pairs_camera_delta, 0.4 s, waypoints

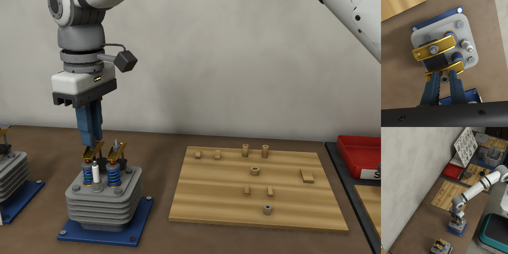R -174 15 672, 0 92 40, -39 36 -84, 14. Base. Camera 450, 0 -92 -40

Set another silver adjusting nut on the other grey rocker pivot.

position x=+0 y=-1 z=+0 rotation rx=+0.0 ry=-0.2 rz=-0.1 grip=+15 | base forward=+1 left=+0 turn_left=+0.0
